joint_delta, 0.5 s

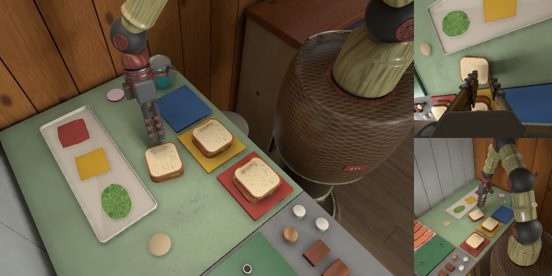R joints 90 31 26 89 21 42 -38, 97 -574 97, 24 9 -97, -90 -36 -26, 26. Torso joints 294. Base. Camera 616 -441 759, -59 2 -80, 4 100 0

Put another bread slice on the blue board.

R500506504498504492500500 B500500500
